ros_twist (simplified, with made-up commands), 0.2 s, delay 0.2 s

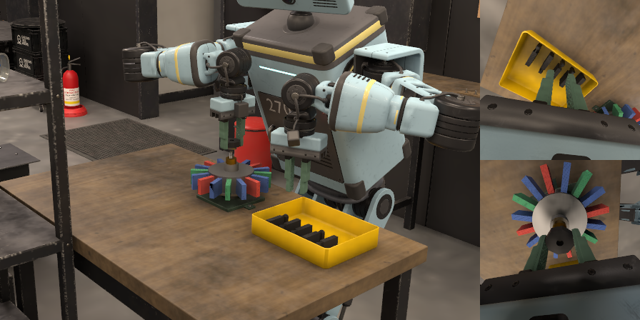R 292 -30 157, 1 -1 -100, -100 2 -1, 40. L 383 301 158, 0 0 -100, 40 -91 0, 21. Base. Camera 1363 1268 682, -61 -72 -32, -77 64 2

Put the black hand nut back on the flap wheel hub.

right_twist: {linear: {x: 0.001, y: 0.000, z: -0.012}, angular: {x: 0.00, y: 0.00, z: 0.00}}
right_gripper: {position: 0.001}
left_twist: {linear: {x: 0.000, y: 0.000, z: 0.000}, angular: {x: 0.00, y: 0.00, z: 0.00}}
left_gripper: {position: 0.021}
cmd_vel: {linear: {x: 0.000, y: 0.000}, angular: {z: 0.00}}
